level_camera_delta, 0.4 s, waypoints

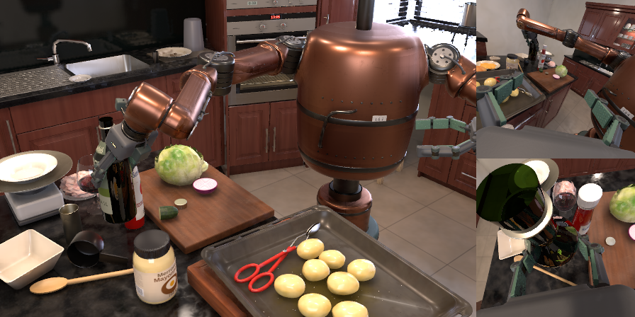R -305 541 980, -46 80 39, 65 0 76, 83. L 416 455 990, -94 16 31, 30 -3 95, 138. Camera 766, 0 46 89, 100 1 0

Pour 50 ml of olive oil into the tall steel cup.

R497495498492498496477 L501500501500500500500
